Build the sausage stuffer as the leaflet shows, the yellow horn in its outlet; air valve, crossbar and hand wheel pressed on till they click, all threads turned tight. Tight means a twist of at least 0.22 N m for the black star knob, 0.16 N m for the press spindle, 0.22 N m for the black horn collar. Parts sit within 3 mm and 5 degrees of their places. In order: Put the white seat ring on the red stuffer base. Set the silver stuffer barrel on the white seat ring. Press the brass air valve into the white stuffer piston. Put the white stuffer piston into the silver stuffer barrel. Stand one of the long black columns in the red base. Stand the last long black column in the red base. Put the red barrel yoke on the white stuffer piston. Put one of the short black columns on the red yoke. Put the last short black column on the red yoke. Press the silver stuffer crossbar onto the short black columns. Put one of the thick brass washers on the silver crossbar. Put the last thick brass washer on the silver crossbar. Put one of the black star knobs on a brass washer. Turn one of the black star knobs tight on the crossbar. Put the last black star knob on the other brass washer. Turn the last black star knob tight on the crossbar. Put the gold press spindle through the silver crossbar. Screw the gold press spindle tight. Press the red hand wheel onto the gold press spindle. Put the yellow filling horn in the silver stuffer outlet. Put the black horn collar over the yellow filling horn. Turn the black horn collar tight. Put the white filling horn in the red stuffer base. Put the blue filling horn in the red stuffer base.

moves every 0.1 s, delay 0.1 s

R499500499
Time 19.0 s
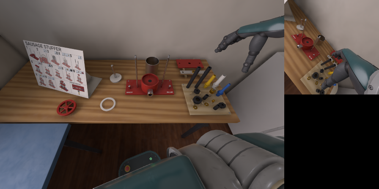C556 R575556325500600500467500594096t515488623i521606624m504606625r487607622l472604602e617566258

R499497499
R499492499e500493499
R499485499e500486498
R498478499e500481500
R499475499e500479502
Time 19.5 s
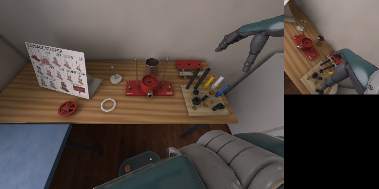C556 R574555325500600500467500594096t515488623i521606624m504606625r487607622l472604602e617567258

R499479500e500482501
R499483500e500484499
R499482499e500484499
R499482499e500484499
R499482499e500484498
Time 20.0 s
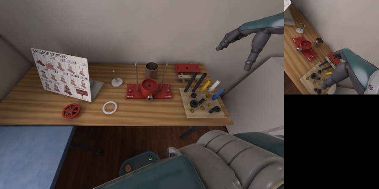C556 R574554325500600500467500594096t515488623i521606624m504606625r487607622l472604602e617566259

R499482499e500483497
R499481499e500482498
R499481499e500483499
R499482499e500484498
R499483499e500484497
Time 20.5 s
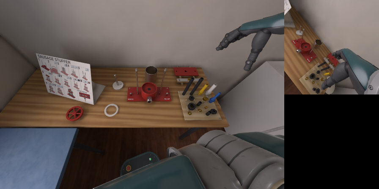C556 R574554325500600500467500594096t515488623i521606624m504606625r487607622l472604602e617566259

R499487499e500485494
R499493499e500492495
hold
hold
hold
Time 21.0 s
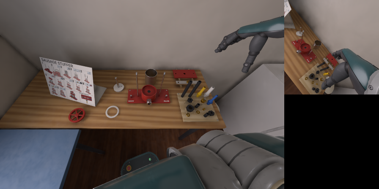C556 R575556325500600500467500594096t515488623i521606624m504606625r487607622l472604602e617566257

hold
R498499499
B501504493
B502511478
B503521460
B505529447
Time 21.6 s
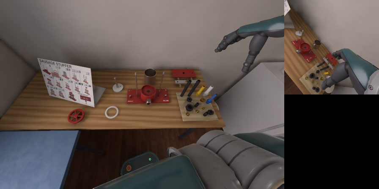C556 R574556325500600500467500594096t515488623i521606624m504606625r487607622l472604602e616566257

B506533438
B507534435
B506533438
B505528446
B504521459
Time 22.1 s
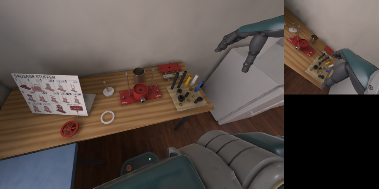C556 R574556325500600500467500594096t515488623i521606624m504606625r487607622l472604602e617566258

B503512476
hold
hold
hold
hold
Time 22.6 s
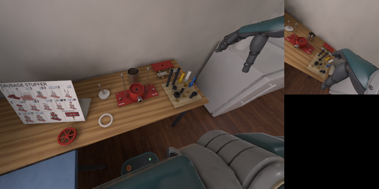C556 R575556326500600500467500594096t515488623i521606624m504606625r487607622l472604602e617566257

hold
hold
hold
hold
hold
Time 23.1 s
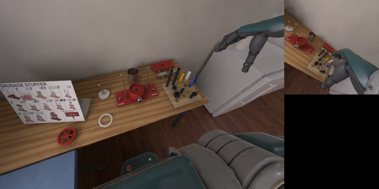C556 R574556325500600500467500594096t515488623i521606624m504606625r487607622l472604602e617566258

Ri499500500m500496500
Ri497500500m500476497r500484501l500495502
Ri496500500m501449480r500456492l502471507
Ri495500500m502444456r502437465l506442492
Rm502464456r503451448l507441464
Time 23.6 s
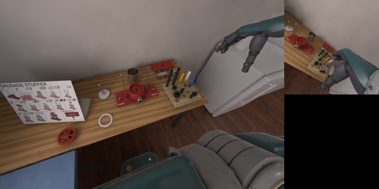C556 R574556325500600500467500594090t515488623i519606624m504581622r487589622l472596606e617566258

Rm501486472r503476456l505465455
Rr501496478l501492466
Rm500499495l500500486
Rr500501496l501500494
hold
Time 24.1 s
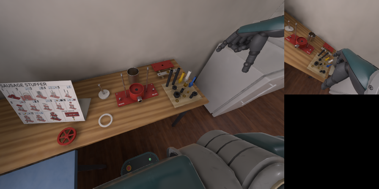C556 R574556325500600500467500594072t515488623i515605624m506544577r490540569l478539562e617566258

R499500499r500500498
R499502500r500500499
R499505501499500500500
R499507502499501501500
R499509504499501501500e499508499
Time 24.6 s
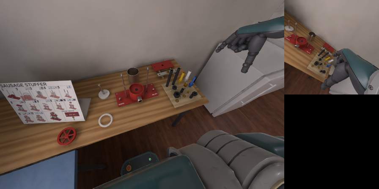C556 R574557326500600500467500594072t515488623i515605624m506544575r490540566l479539560e617566257

R498512504499501501500e498510500
R498514505498501502500e498510499
R498516505498501502500e498511498
R497519506498500502500e497512499
R496521507498500502500e497513499
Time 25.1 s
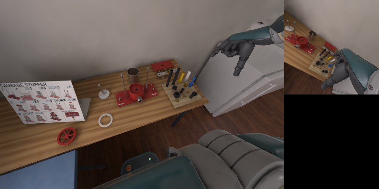C556 R574564328497600497469502595072t515488623i515605624m506544575r490540566l479539560e616570257

R494523507497500502500e496514501
R492525507497500503500e495516501
R490527508497500503500e495517500
R488530508497499503500e494518501
R485531508497498503500e493520502
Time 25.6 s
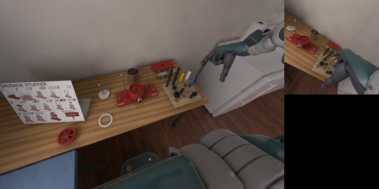C556 R571577333492599491468506595072t515488623i515605624m506544575r490540566l479539560e614578258

R482532507497498503500e492521503
R478533507498498503500e491521504
R474534507498496503500e489522506
R470534506497495504500e488522508
R466534505497495504500e487522509
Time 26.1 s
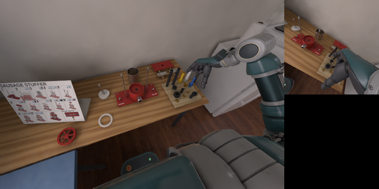C556 R560595337487598485463509592072t515488623i515605624m506544575r490540566l479539560e609588261

R463533504498494503500e485522510
R459531502499492503500e484521511
R455530500499491503500e484520512
R451528498500491503500e482520513
R448526496500490503500e481519514
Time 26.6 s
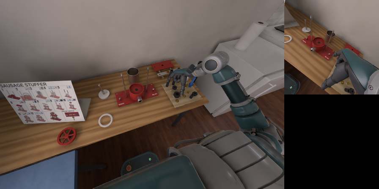C556 R540613339483596478451511586072t515488623i515605624m506544575r490540566l479539560e602598268

R446524493500489503500
R445521491501488503500
R445519488502488503500e480514517
R445516485503487502500e481510517
R445514482503487502500e480508518
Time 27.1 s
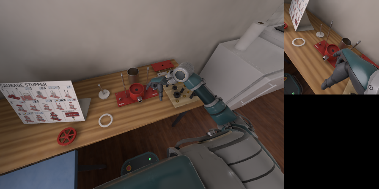C556 R511625335483595475433508574072t515488623i515605624m506544575r490540566l479539560e591607278

R446512480504486502500e480507519
R449511478504486501500e480505519
R452510475504486501500e481503519
R455509473505486501500e481501518
R459508473505486501500e482500518
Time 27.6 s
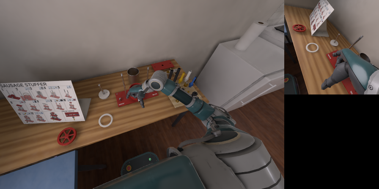C556 R483632325488597477416502554072t515488623i515605624m506544575r490540566l479539560e579611289

R463507472505486500500e482498518
R467508472506486500500e483497517
R471508472506486500500e484496516
R475507473505487500500e484495516
R479507475505488499500e485494515
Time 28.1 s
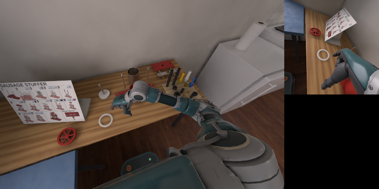C556 R463637309494599486404498527072t515488623i515605624m506544575r490540566l479539560e567609301

R482508476505489499500e486494514
R485508477505489499500e488493512
R488507479505490499500e489493511
R490507481504491499500e490493511
R493507483503492499500e492494509
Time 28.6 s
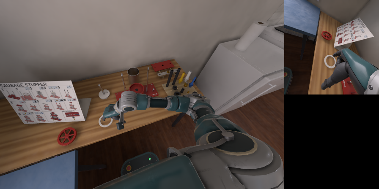C556 R455642298498600494400498507072t515488623i515605624m506544575r490540566l479539560e560606308

R495506486503493499500e493495508
R496505488503494499500e494495507
R497504490503495500500e495496505
R498503492502496500500e497496504
R498503494501497499500e497497503
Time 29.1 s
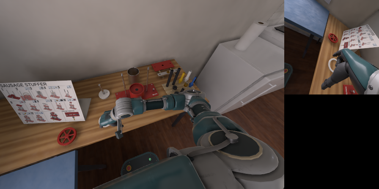C556 R453644292499600499400499496072t515488623i515605624m506544575r490540566l479539560e557604310

R498502496e498498502
R499501497
hold
hold
hold
hold
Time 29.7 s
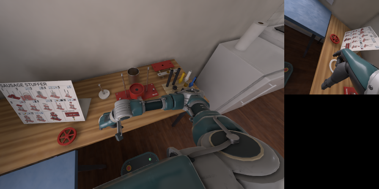C556 R452645290500600500400500494072t515488623i515605624m506544575r490540566l479539560e556603311

hold
R499499498
hold
R499500498
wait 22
R494508509501508500500t500502501i500494502
R488518520501516500500t500507502i500487502
R484529529501523501500t500512501i500484498
R482536534501528501500t500513501i500488496
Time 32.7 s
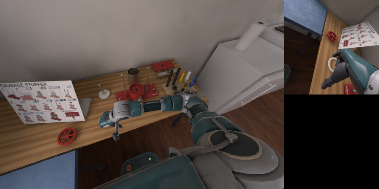C556 R450649295500600500400500505067t515490624i515600625m506544575r490540566l479539560e554606310

R485538529501526501500t500510500i500491490
R490536520502521500500i501489484
R495529510502512500500t500502497i501489487
R498520503t500505492i501490492
R500510500t501511484i501490498
